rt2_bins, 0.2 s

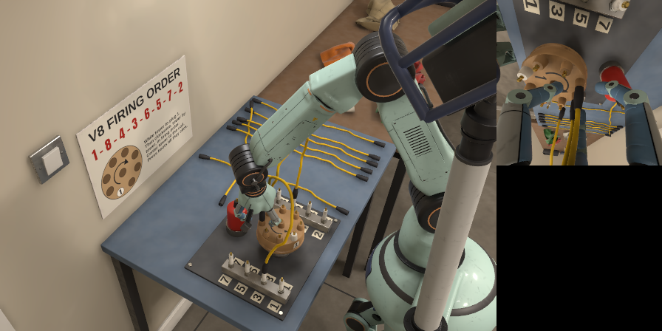R 368 119 971, 1 -31 -95, 96 -27 9, 54, tips 0 -36 146, 31 18 146, -27 19 146. Base. Camera -7 830 1904, 37 -63 -69, -86 -52 1

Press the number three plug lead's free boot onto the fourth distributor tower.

0 130 135 137 128 128 128 148 128 129 128 128 128 128 126 128 128 128 128 128
